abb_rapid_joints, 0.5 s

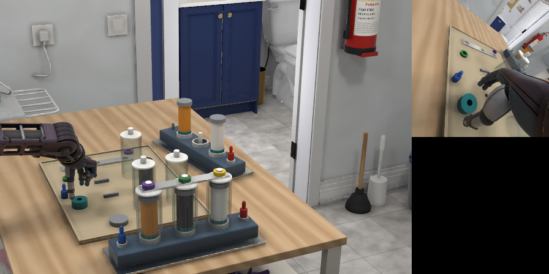R joints 89 74 -100 83 123 -56 -59, 484 -353 60, 0 0 -100, 56 83 0, 63, tips 13 1 104, 20 77 106, 5 77 105, -8 34 55, -19 34 49. Torso joints 664. Base. Camera 235 -1921 847, 33 86 -38, 94 -35 1
MoveAbsJ [88.6,73.9,-99.6,83.2,122.7,-56.2,-59.2], vmax, fine, tool0;
g_MoveTo 63.3;
Set_thumb [13.0,1.3,104.3];
Set_index [20.0,77.2,105.6];
Set_middle [5.3,77.4,105.5];
Set_ring [-8.5,33.9,55.4];
Set_little [-18.6,33.8,49.0];
Set_torso [664.3];
Set_base [0.0,0.0,0.0];

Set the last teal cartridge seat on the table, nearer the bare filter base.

MoveAbsJ [84.4,72.7,-99.7,81.6,124.0,-52.9,-62.3], vmax, fine, tool0;
g_MoveTo 44.6;
Set_thumb [12.6,12.1,104.3];
Set_index [19.9,70.1,105.6];
Set_middle [5.2,67.2,105.5];
Set_ring [-8.5,33.3,55.6];
Set_little [-18.0,33.3,49.5];
